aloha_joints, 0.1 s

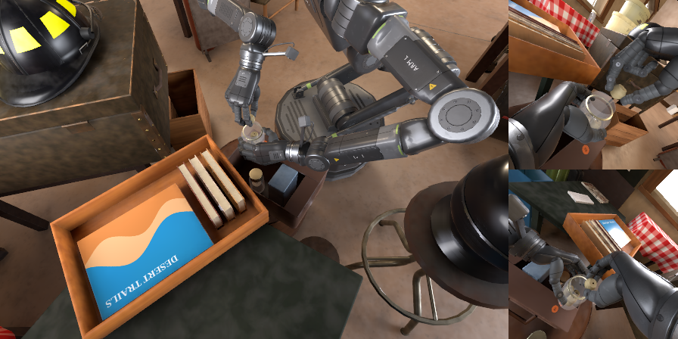R joints 109 -14 -89 95 -133 72 -113, 426 275 658, 1 8 -100, 67 74 7, 18, tips 15 27 125, 24 60 126, 6 60 125, -10 41 58, -22 41 52. L joints -51 76 27 122 47 23 82, 422 279 582, 24 -90 -35, -97 -26 0, 64, tips 15 -8 125, 20 -88 126, 4 -88 125, -13 -87 122, -28 -84 109. Torso joints 37. Camera 495 774 1226, -6 -50 -86, -97 24 -7
[-0.890, 1.335, 0.465, 2.134, 0.828, 0.394, 1.437, 0.67, 0.015, -0.008, 0.125, 0.020, -0.088, 0.126, 0.004, -0.088, 0.125, -0.013, -0.087, 0.122, -0.028, -0.084, 0.109, 1.895, -0.250, -1.553, 1.660, -2.317, 1.260, -1.976, 0.19, 0.015, 0.027, 0.125, 0.024, 0.060, 0.126, 0.006, 0.060, 0.125, -0.010, 0.041, 0.058, -0.022, 0.041, 0.052, 0.037]

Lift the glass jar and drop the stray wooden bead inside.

[-0.890, 1.331, 0.466, 2.136, 0.830, 0.390, 1.435, 0.51, 0.017, -0.029, 0.123, 0.021, -0.075, 0.125, 0.004, -0.083, 0.124, -0.013, -0.084, 0.122, -0.028, -0.084, 0.109, 1.883, -0.262, -1.568, 1.652, -2.332, 1.254, -1.965, 0.04, 0.015, 0.035, 0.123, 0.023, 0.056, 0.124, 0.006, 0.058, 0.124, -0.010, 0.041, 0.058, -0.021, 0.040, 0.053, 0.037]
